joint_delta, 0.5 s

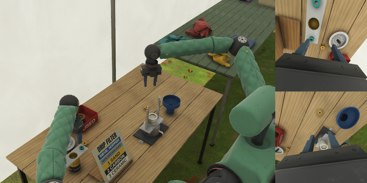R joints 116 43 -106 104 -71 88 -88, 752 -174 237, 0 0 -100, -55 -83 0, 45. L joints 116 57 -113 104 -78 85 -37, 765 359 161, 0 0 -100, 99 16 0, 73. Torso joints 453. Base. Camera -121 862 1169, 55 -59 -59, -71 -70 4

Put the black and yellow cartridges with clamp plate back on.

R420508471471427442244500 L510564489553482509493503 B500500500
